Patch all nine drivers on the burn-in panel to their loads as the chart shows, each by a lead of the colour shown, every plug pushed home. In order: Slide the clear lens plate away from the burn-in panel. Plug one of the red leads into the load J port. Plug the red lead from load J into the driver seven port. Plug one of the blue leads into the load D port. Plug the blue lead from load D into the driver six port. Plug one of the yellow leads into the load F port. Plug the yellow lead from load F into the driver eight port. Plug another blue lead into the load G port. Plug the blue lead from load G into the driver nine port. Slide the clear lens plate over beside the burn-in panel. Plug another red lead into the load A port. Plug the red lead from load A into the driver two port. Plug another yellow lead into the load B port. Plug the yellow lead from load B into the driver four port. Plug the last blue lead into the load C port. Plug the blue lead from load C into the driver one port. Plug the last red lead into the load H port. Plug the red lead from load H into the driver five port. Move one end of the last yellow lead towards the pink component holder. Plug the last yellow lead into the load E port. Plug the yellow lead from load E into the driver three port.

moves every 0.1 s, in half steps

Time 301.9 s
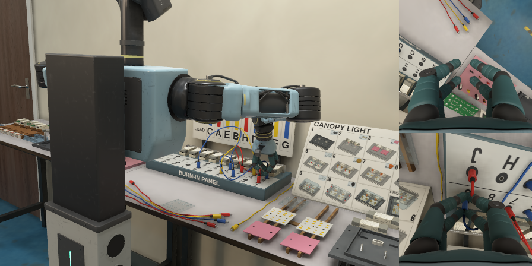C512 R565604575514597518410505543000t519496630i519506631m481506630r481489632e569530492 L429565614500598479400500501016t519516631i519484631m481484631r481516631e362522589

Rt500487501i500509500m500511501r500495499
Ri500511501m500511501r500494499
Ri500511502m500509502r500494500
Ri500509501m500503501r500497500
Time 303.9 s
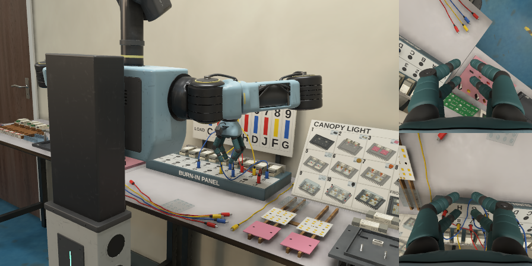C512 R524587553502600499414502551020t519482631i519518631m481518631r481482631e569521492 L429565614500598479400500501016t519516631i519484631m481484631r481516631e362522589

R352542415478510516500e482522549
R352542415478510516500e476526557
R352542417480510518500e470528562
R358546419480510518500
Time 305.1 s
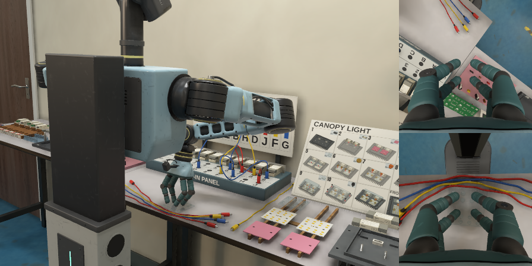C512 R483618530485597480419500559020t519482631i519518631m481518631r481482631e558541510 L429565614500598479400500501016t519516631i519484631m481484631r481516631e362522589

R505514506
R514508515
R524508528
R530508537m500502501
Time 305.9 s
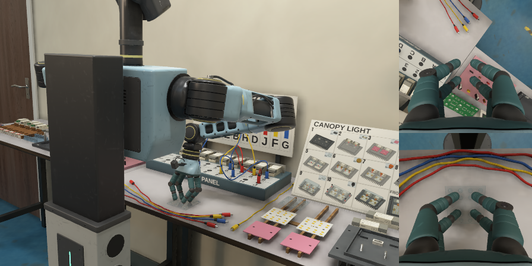C512 R490618540485597480419499559020t519482631i519518631m481517630r481484630e558540510 L428565614500598479400500501016t519516631i519484631m481484631r481516631e362522589

R536508546m500504502
R536508546r500497502
R536508546r500496502
R536508546r500495502
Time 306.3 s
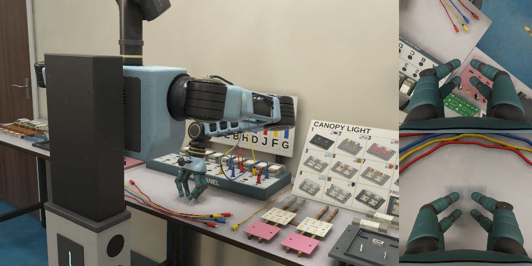C512 R495618547485597480419500559020t519482631i519518631m481517631r481484631e558539511 L428565614500598479400500501016t519516631i519484631m481484631r481516631e362522589

R536508546m500504502
R536508546
R534508545r500494502
R534508545m500505502
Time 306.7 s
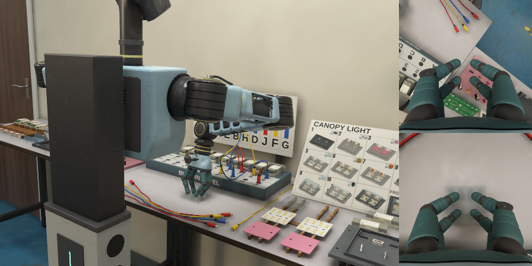C512 R500618555485597480419500559020t519482631i519518631m481517631r481484631e557539512 L428565614500598479400500501016t519516631i519484631m481484631r481516631e362522589

R535508543r500493502
R535508543
R535508543m500506502
R532508541
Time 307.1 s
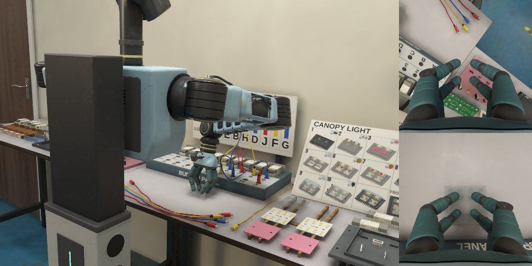C512 R505618561485597480419500559020t519482631i519518631m481517631r481484631e556540513 L428565614500598479400500501016t519516631i519484631m481484631r481516631e362522589

R526508532r500492503
R519498521m500507502e493494510
R512476511e500480507
R506442505r500492502
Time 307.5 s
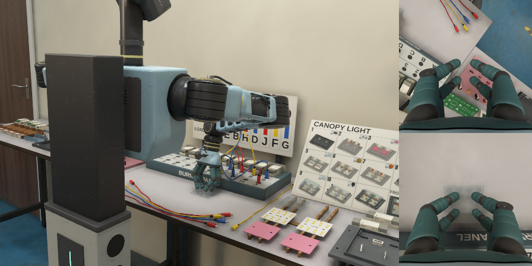C512 R508616565485597480419500559020t519482631i519518631m481522632r481478633e555539514 L429565614500598479400500501016t519516631i519484631m481484631r481516631e362522589

R502398501m500501500r500497500
R498376496m500497499r500503498
R498380496m500496499r500505498
R499408494
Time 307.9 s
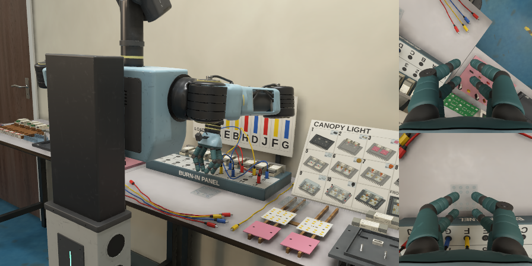C512 R508599565485597481419499559020t519482631i519518631m481520632r481480631e557531513 L428565614500598479400500501016t519516631i519484631m481484631r481516631e362522589

R500444497m500498499
hold
Rr500501500
hold
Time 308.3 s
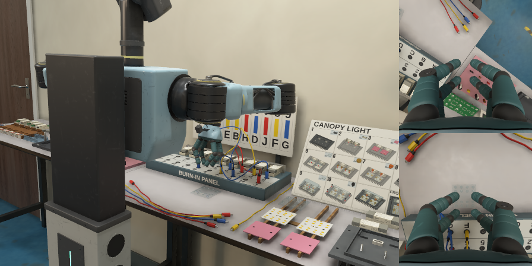C512 R508594565485597480419500559020t519482631i519518631m481518631r481482631e558529513 L429565614500598479400500501016t519516631i519484631m481484631r481516631e362522589

hold
B500501500
B500509500
B501522500
R497500500 B502536499
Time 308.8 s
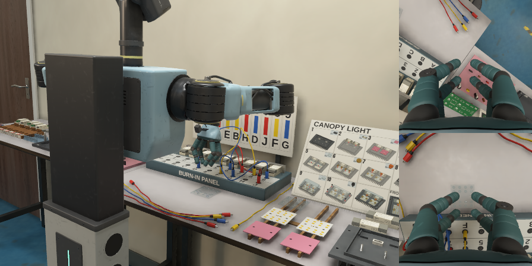C512 R506594567485597481419499559020t519482631i519518631m481518631r481482631e555529515 L427564615499598479400500501016t519516631i519484631m481484631r481516631e359522591

B503544499
B503545499
B502538500
R505498494 B501525500
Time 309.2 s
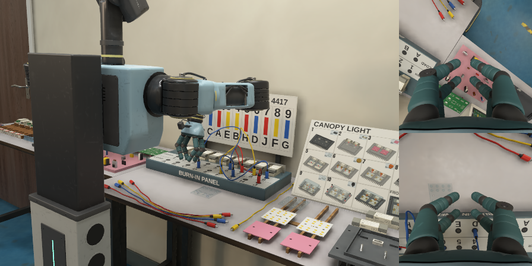C512 R490594580486597480419500559020t519482631i519518631m481518631r481482631e541529526 L411566628500598478400501501016t519516631i519484631m481484631r481516631e346522602

hold
hold
hold
hold
